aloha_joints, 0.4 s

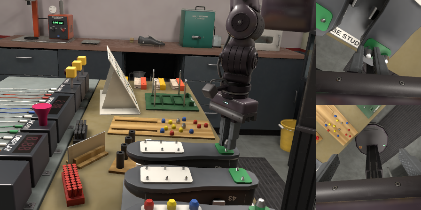R joints 148 11 -101 98 -84 55 174, 376 23 589, 0 0 -100, 0 -100 0, 110. L joints -2 119 -102 110 13 10 154, 16 589 163, 0 1 -100, 93 -38 0, 16. Torso joints 938. Base. Camera -238 1269 487, 54 -78 -32, -81 -58 5
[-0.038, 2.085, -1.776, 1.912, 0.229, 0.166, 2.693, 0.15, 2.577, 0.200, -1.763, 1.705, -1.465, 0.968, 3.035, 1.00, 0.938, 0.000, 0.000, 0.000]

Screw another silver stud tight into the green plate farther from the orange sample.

[-0.037, 2.077, -1.772, 1.905, 0.225, 0.167, 2.693, 0.00, 2.577, 0.198, -1.763, 1.703, -1.465, 0.969, 3.035, 1.00, 0.938, 0.000, 0.000, 0.000]
